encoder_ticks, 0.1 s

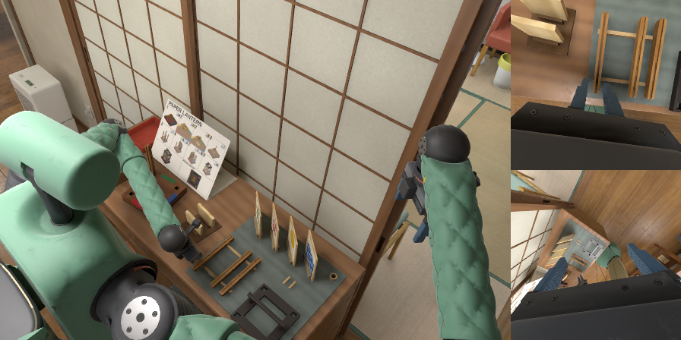R joints 111 74 -82 112 -74 113 -97, 618 -481 680, 0 0 -100, -67 -75 0, 110. L joints 60 40 -110 139 21 -94 100, 428 90 118, 43 5 -90, -9 -99 -9, 27. Torso joints 849. Camera -52 -600 1392, 53 46 -71, 69 -73 4
3308,2889,1111,3317,1210,3332,945,110,2726,2507,796,3629,2283,983,3184,27,849

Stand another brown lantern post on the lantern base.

3307,2889,1111,3317,1209,3332,944,110,2665,2506,763,3612,2142,989,3254,27,849
